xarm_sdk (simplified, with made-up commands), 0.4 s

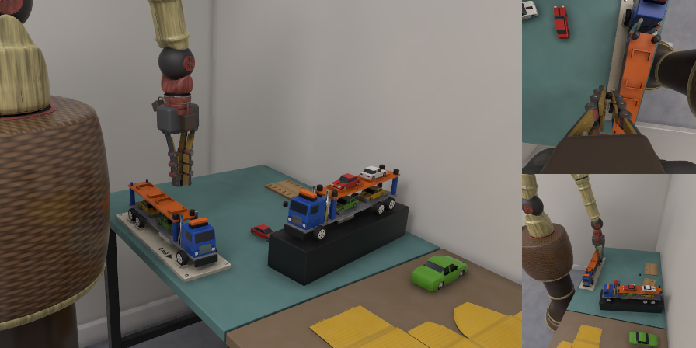R 427 -12 138, 0 -3 -100, -100 2 0, 12. Base. Camera -354 -944 573, 72 62 -33, 66 -75 4
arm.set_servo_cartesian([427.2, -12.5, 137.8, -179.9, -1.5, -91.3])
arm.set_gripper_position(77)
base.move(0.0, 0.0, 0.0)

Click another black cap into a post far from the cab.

arm.set_servo_cartesian([418.9, 86.6, 139.0, -180.3, -0.3, -90.8])
arm.set_gripper_position(43)
